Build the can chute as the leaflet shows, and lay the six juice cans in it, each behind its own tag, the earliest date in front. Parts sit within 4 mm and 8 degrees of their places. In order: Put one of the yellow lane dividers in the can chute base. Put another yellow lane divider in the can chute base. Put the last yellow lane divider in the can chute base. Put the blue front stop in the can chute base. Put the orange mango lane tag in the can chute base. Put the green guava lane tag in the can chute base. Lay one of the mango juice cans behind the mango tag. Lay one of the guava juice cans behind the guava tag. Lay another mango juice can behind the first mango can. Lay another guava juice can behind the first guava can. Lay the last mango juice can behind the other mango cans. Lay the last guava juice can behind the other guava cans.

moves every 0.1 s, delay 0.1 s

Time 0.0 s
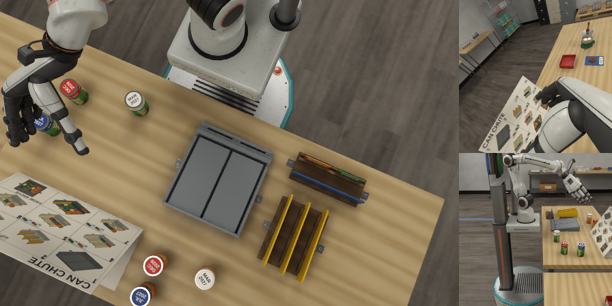C581 R414700288507562422407533518136t521485675i530648677m506649678r482650673l460647646e520644403

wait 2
Ri501500500m501500500r500485502l500497502
Ri503500500m502500500r501441491l502469509
Rm503500500r502417458l509424494
Ri502501500r503432425l510415454
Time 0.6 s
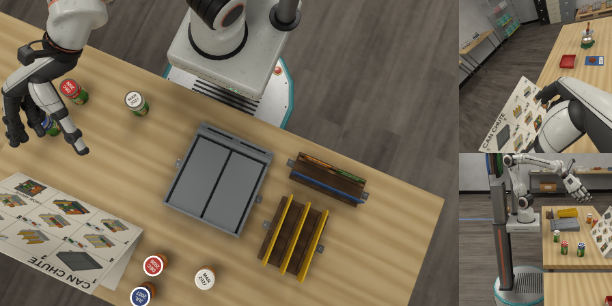C581 R414700288507562422407533518136t521485675i532648677m507649678r483605669l462624654e520644403

Rr502471436l506448436
Ri501500500r501495468l501487452
Rr501500493l500502483
Rr501500497l501501496
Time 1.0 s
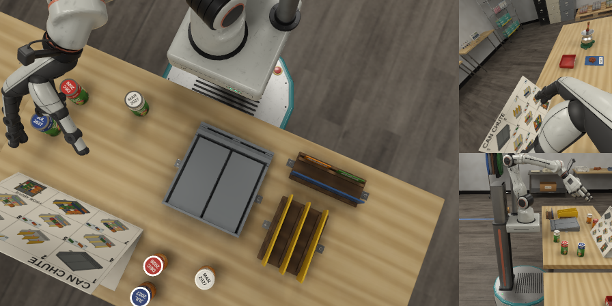C581 R414700288507562422407533518136t521484675i533647677m509649678r485557596l469554590e520644403

Rl501500497 B498502500
Rl501500497 B493507500
B487514500
Rl500501498 B480521500
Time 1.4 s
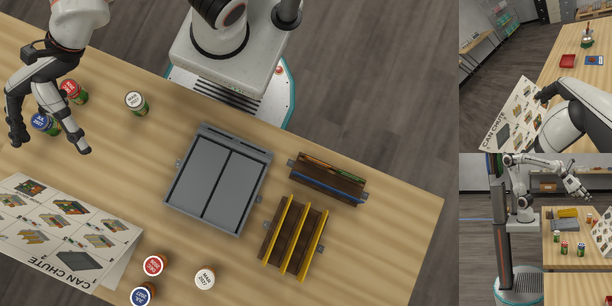C581 R416700289507562422407533518136t521484675i534647678m509649678r486557594l470554587e521644404

B474527500
B469532500
B464537500
B460541500
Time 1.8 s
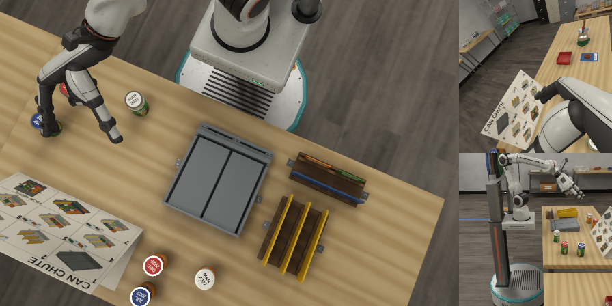C581 R432700295507562422407533518136t521484675i534647678m509649678r486557594l470555585e536644409

B457544500
B455547500
B453549501
B453549501
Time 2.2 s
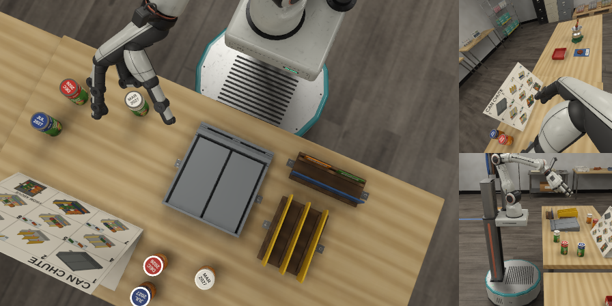C581 R459700305507562422407533518136t521484675i534647678m509649678r486557594l470555585e561644418

B453548500
B454547500
B458544500
B461541500
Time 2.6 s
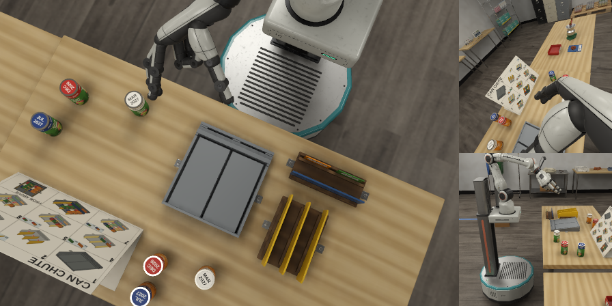C581 R487700315507562422407533518136t521484675i534647678m509649678r486557594l470555585e589644429

B464537500
R499500500 B469532500
B474527500
B481520500
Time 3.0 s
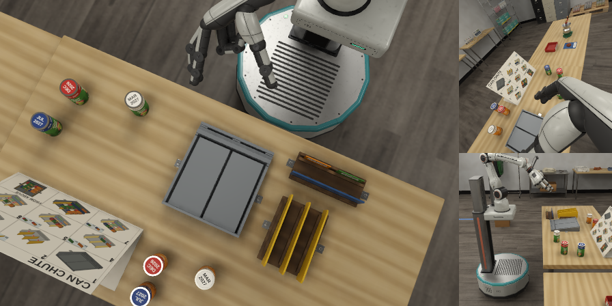C581 R507699323507562422407533518136t521484675i534647678m509649678r486557594l470555585e610644437

B486514500
B493507500
hold
hold
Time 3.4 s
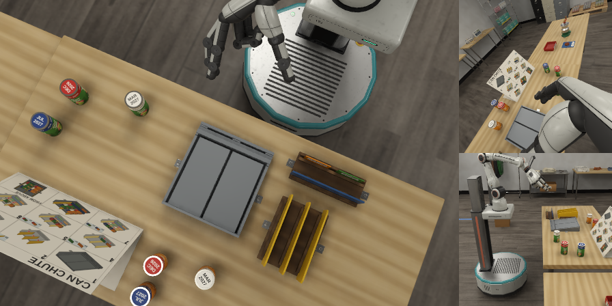C581 R514699325507562422407533518136t521484675i534647678m509649678r486557594l470555585e619644440

hold
hold
hold
R500501500
R500505500e500505500
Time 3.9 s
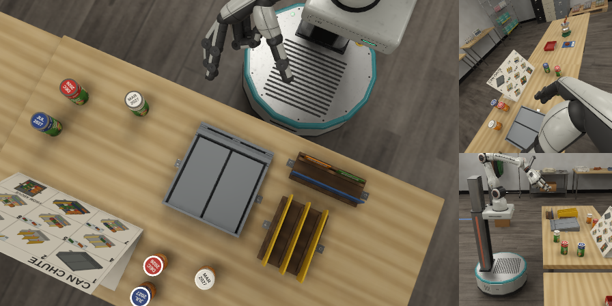C581 R513700325507562422407533518136t521484675i534647678m509649678r486557594l470555585e619644440

R500510500e500510500
R500514500e500515500
R500517500e500518500
R500522500e500520500
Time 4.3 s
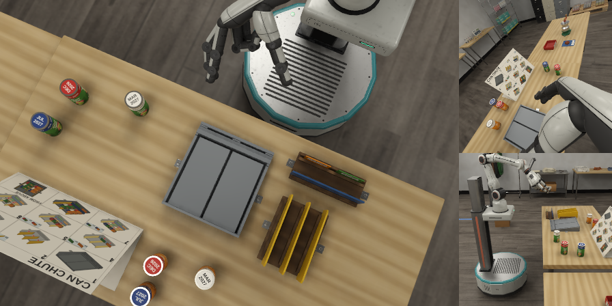C581 R513705325507562422407533518136t521484675i534647678m509649678r486557594l470555585e619648440

R500526500e500521500
R500524500e500521500
R500521501e500521500
R500520501e500521500
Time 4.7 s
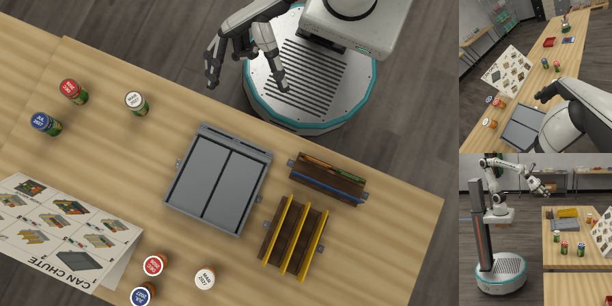C581 R513716325507562422407533518136t521484675i534647678m509649678r486557594l470555585e619657440

R499519500e500520500
R499520500e500520500
R500520500e500521500
R500520500e500521500
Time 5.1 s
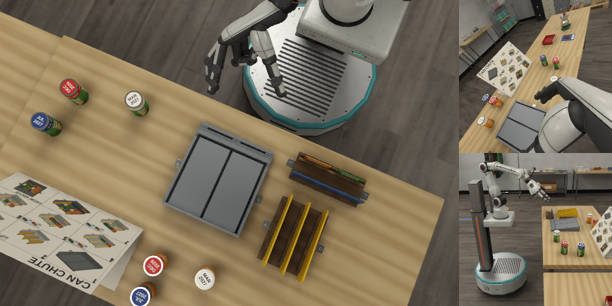C581 R513725325507562422407533518136t521484675i534647678m509649678r486557594l470555585e619666440

R500519500e500521500
R500521501e500521500
R500521501e500520500
R500519500e500519500
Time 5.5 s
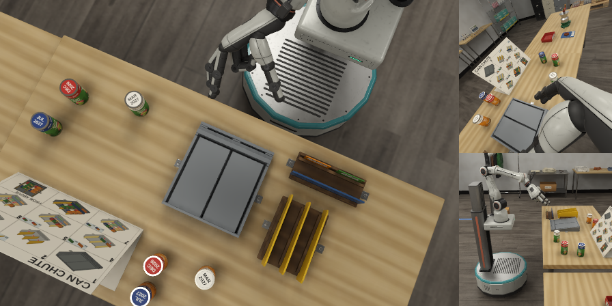C581 R513734325507562422407533518136t521484675i534647678m509649678r486557594l470555585e619675440

R500518500e500520500
R500519500e500520500
R500520500e500520500
R500520500e500520500
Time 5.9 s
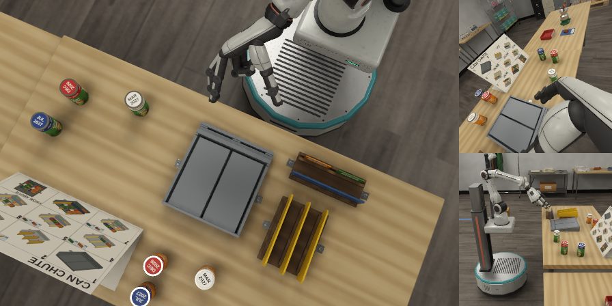C581 R513742325507562422407533518136t521484675i534647678m509649678r486557594l470555585e619684440

R499520500e500520500
R499520500e500520500
R500519501e500521500
R500520501e500521500
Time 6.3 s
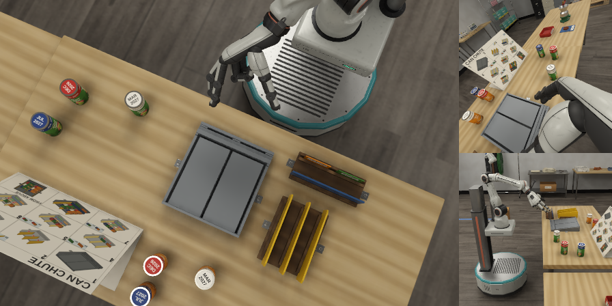C581 R513751325507562422407533518136t521484675i534647678m509649678r486557594l470555585e619693440

R500519500e500520500
R500518500e500520500
R500513500e500520501
R500509500e500514500
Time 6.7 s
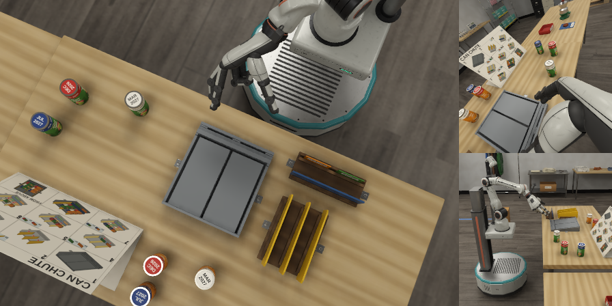C581 R513760325507562422407533518136t521484675i534647678m509649678r486557594l470555585e619702440

Re500506500
hold
hold
R502502493501500500500t500502500i500499500m500498500
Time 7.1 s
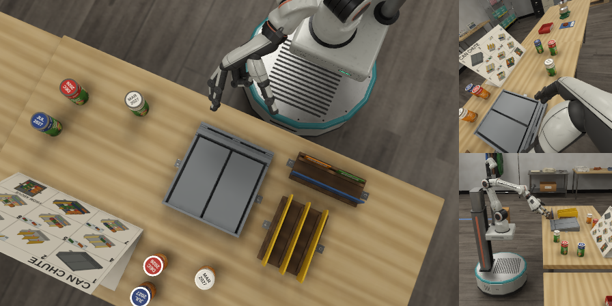C581 R513761325507562422407533518136t521484675i534647678m509649678r486557594l470555585e619706440

R505505484502501501500t500507501i500493500m500493500
R509507470503502502500t500512501i500490500m500488500
R513509458504502503500t500515501i500492499m500488500
R515511450505502504500t500513500i500491499m500488500
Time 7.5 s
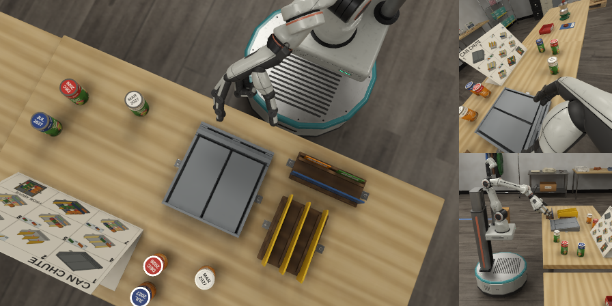C581 R516763316504565424407530521122t521495676i533636678m509639678r486557594l470555585e614704440

R515511450505503504500t500512500i500489500m500488500
R515511450505503504500t500513500i500488500m500488500
R515511450506503504500t500513500i500487500m500488500
R515511451506503504500t500511500i500488500m500488500
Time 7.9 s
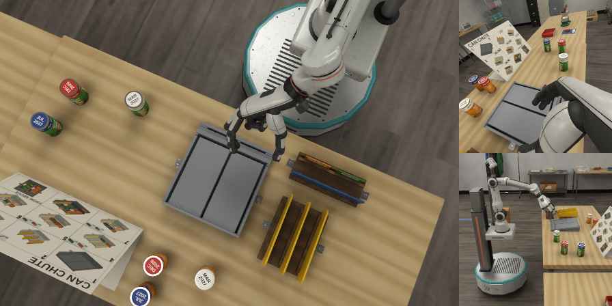C581 R522769294496572431406522528090t522512677i533623678m509624678r486557594l470555585e599700428

R515510451506503505500t500510500i500488500m500488500
R515511451506503505500t500509500i500488500m500488500
R516511449506503505500t500509500i500488500m500488500
R515511450505502504500t500509500i500488500m500488500
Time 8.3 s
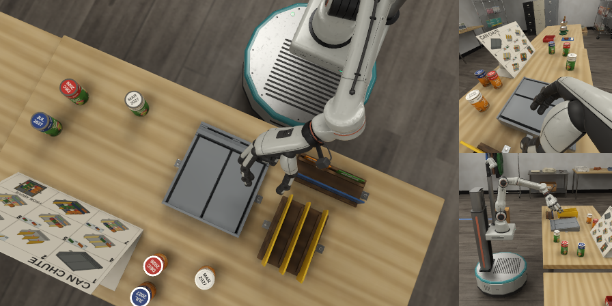C581 R529774272487579439407511535061t522525677i533606678m509608678r486557594l470555585e592701406

R515511452505502504500t500509500i500488500m500488500
R514511452505502504500t500510500i500495500m500489500
R513510456503502503500t500510500i500495500m500495500
R510507467502501502500t500502499m500498499
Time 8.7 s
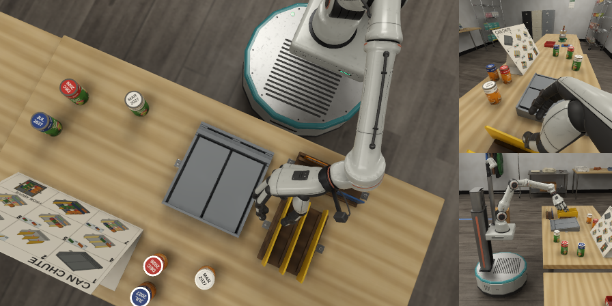C581 R535779251480583448408502539036t522536677i533594678m509593678r486557594l470555585e590709380

R506503480t501512497i499490498m500493498r499501497l501501497
R502500491t500502500i500499500m500499500r499500500l501500500
R500499499499500500500t500508499i500497499m500497499r500500499l500500499
Rt499496502i501504501m500503501r500500502l500500501
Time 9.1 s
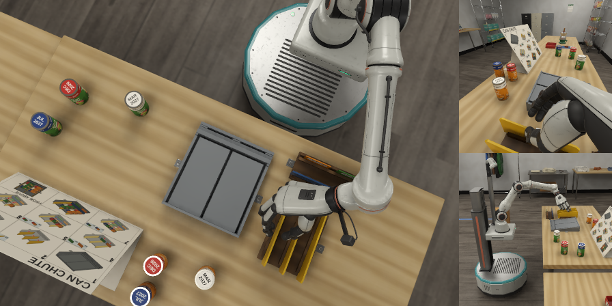C581 R538781243478583449408500540024t522544676i533589677m509589677r486557592l470556584e591715368

Rt499497501
hold
Rt500499500
R499498502
R498498502
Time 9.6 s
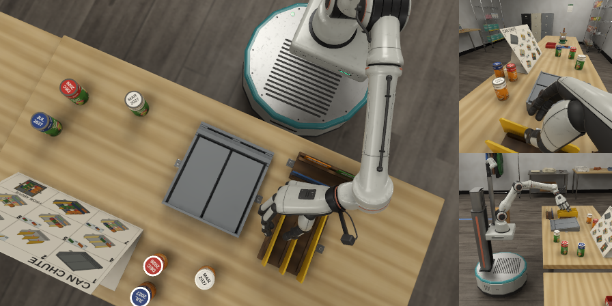C581 R538781243478583449408500540028t521542677i534591678m509591678r486557594l470556584e591715369

hold
hold
hold
R501503500t500505500i500495500m500495500
R501509498500499501500
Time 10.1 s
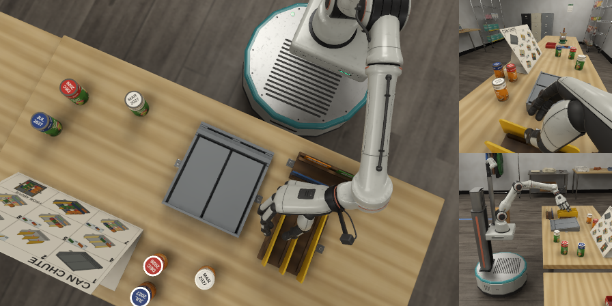C581 R537780243478583449408500540028t521542677i534591678m509591678r486557594l470556584e591715369

R501518496t500505500i500494500m500495500
R500522495t500504500i500495500m500495500
R500519496t500504500i500495500m500495500
R500513498t500504500i500494500m500495500
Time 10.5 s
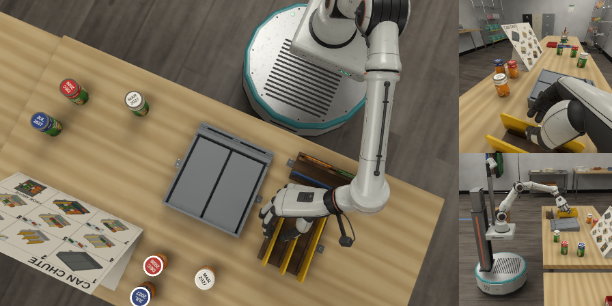C581 R538787241478583449408499539016t521548677i534584678m509585678r486557594l470556584e591717366

R499505499t500504500i500494500m500495500
R499500501t500504500i500494500m500495500
Rt500504500i500494500m500495500
Rt499500500i500497500m500498500
